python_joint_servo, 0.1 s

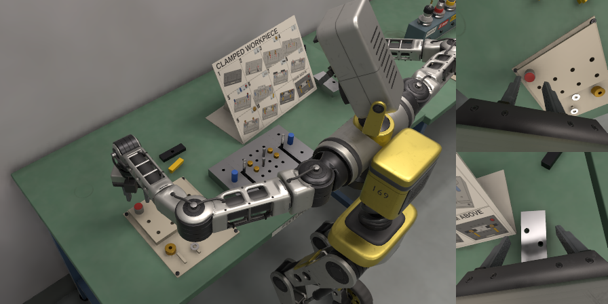R joints 103 91 -116 114 -111 51 31, 433 -428 55, 50 -1 -87, -2 -100 0, 93. L joints 88 68 -89 77 90 -89 -41, 466 467 86, 0 -1 -100, -76 -65 0, 44. Torso joints 410. Base. Camera -303 875 1185, 48 -48 -74, -71 -71 1
right.servo_j([1.795, 1.593, -2.025, 1.992, -1.936, 0.898, 0.547])
right.gripper.move(0.093)
left.servo_j([1.542, 1.195, -1.559, 1.348, 1.569, -1.552, -0.717])
left.gripper.move(0.044)
torso.move(0.410)
base.move(0.000, 0.000, 0.000)

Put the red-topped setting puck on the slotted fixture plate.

left.servo_j([1.510, 1.183, -1.563, 1.311, 1.567, -1.517, -0.738])
